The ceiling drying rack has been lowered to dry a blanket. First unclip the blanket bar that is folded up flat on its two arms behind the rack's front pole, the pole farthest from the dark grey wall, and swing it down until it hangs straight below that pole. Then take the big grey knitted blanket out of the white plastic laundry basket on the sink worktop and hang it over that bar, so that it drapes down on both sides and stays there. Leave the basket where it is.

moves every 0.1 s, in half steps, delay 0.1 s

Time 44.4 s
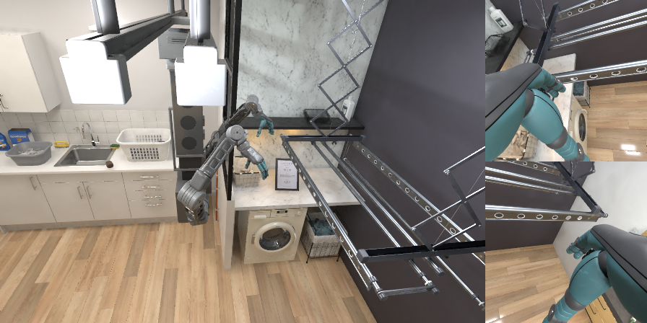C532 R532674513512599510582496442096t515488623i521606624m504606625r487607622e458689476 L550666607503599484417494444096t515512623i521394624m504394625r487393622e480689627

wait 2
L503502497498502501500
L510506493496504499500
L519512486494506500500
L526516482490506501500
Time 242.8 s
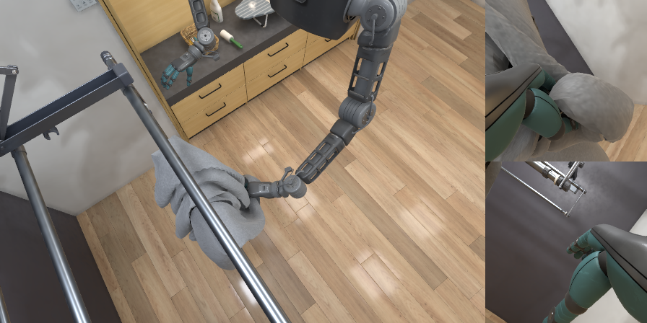C566 R410732443455579457443438445096t515488623i521606624m504606625r488607621e430669558 L480781337454589502589546498010t518465624i521438623m503444629r488448619e583721392

hold
hold
hold
hold
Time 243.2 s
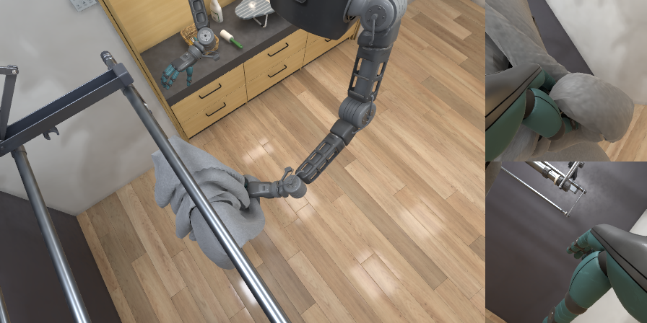C566 R410732443456579457443438445096t515488623i521606624m504606625r488607621e430669558 L480781337454589502589546498010t518465624i521438623m503444629r488448619e583721392

hold
hold
hold
hold
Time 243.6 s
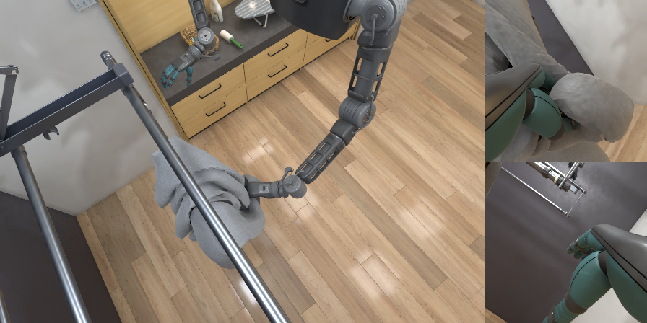C566 R410732443456579457443438445096t515488623i521606624m504606625r488607621e430669558 L480781337454589502589546498010t518465624i521438623m503444629r488448619e583721392

hold
hold
hold
hold
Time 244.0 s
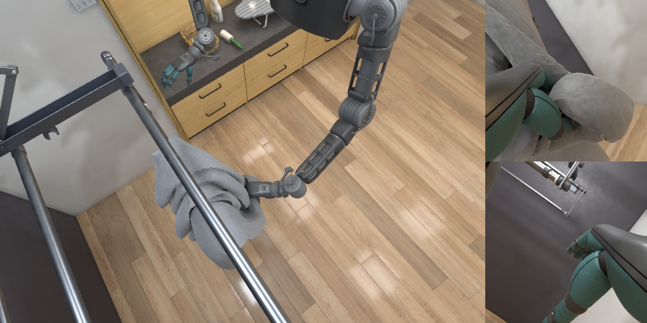C566 R410732443456579457443438445096t515488623i521606624m504606625r488607621e430669558 L480781337454589502589546498010t518465624i521438623m503444629r488448619e583721392

hold
hold
hold
hold
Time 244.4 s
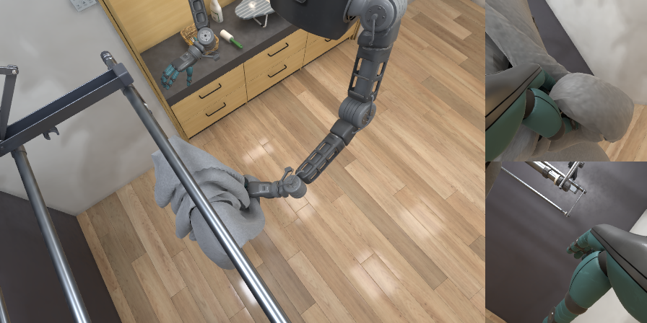C566 R410732443456579457443438445096t515488623i521606624m504606625r488607621e430669558 L480781337454589502589546498010t518465624i521438623m503444629r488448619e583721392

hold
hold
hold
hold
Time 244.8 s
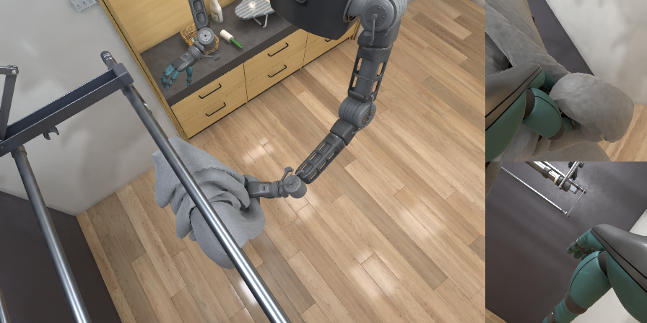C566 R410732443456579457443438445096t515488623i521606624m504606625r488607621e430669558 L480781337454589502589546498010t518465624i521438623m503444629r488448619e583721392

hold
hold
L500500500500500500500t503459477r500500501
Lt500473489i500501500m501509494r500490503
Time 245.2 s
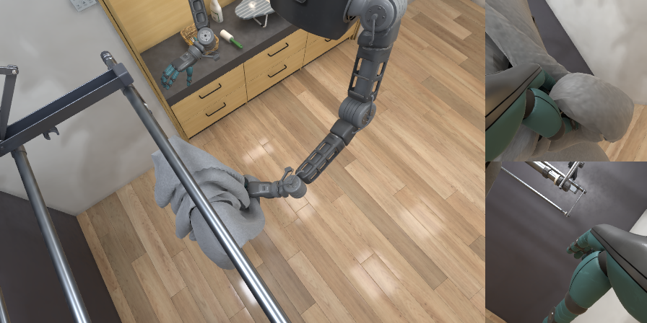C566 R410732443456579457443438445096t515488623i521606624m504606625r488607621e430669558 L480781337454589502589546498010t518465624i521438623m503444629r488448619e583721392

L500502500t497508501i500481503m500480499r499474505
Lt497534501i500469503m500464498r500461503
Lt497541500i501470500m501471496r500467501
Lt499537497i500483499m501480497r501478497
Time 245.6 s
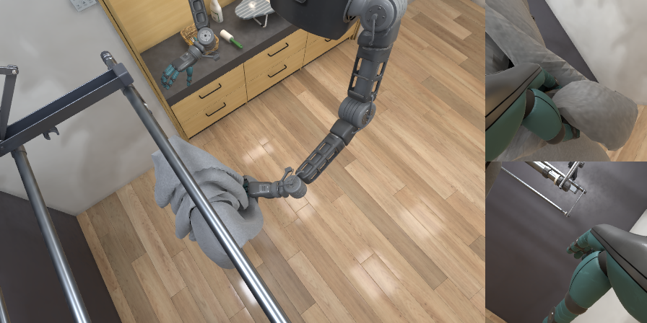C566 R410732443456579457443438445096t515488623i521606624m504606625r488607621e430669558 L480781337454589502589546498039t516475625i521419626m503424629r487424624e583721392

Lt500523495i500495499m500491498r500483495
Lt500510497m500496499r500487496
L500498500t500502500i500495500m500492500r500492499
L506492501t500506498i500480493m500481495r500487497
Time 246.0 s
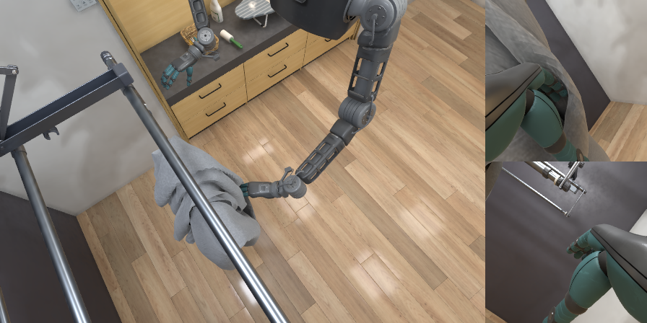C566 R410732443456579457443438445096t515488623i521606624m504606625r488607621e430669558 L480781337454589502589546498095t515513622i521404625m504403625r488395619e583721392

L511486504t501508496i501478491r500490497
L519476505
L523468508i500492495
L529462509t500501499
